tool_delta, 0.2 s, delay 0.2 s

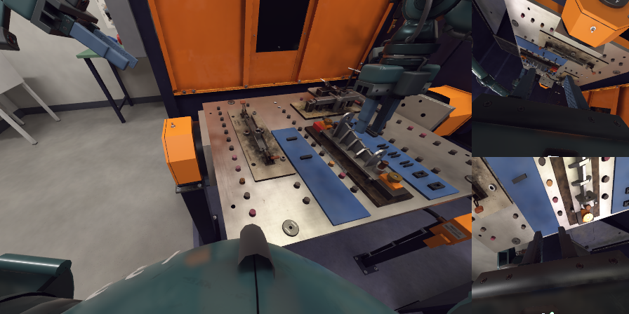R 300 202 298, 1 98 -18, 100 0 8, 29. L -211 82 342, 72 70 4, -26 22 94, 52. Base. Head 5 45. Camera 383, 0 71 71, 100 0 0

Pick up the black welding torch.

R500501500500500500500 L499500501500500500500 B512451528
